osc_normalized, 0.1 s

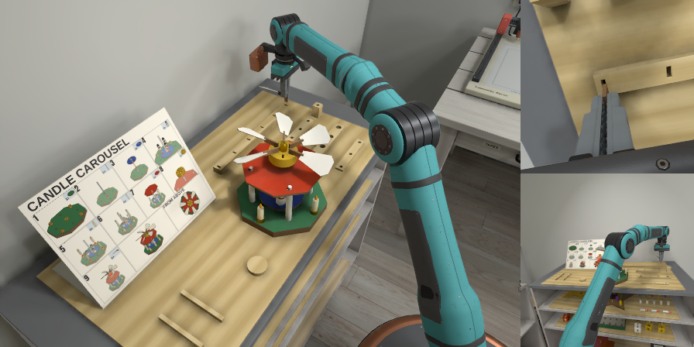R 806 -554 78, -3 0 -100, 7 100 0, 3. Base. Camera 323 521 834, 34 -63 -70, -88 -48 0

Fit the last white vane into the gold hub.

[-0.052, 0.106, 0.126, 0.025, -0.010, 0.102, 1.00, 0.000, 0.000, 0.000]
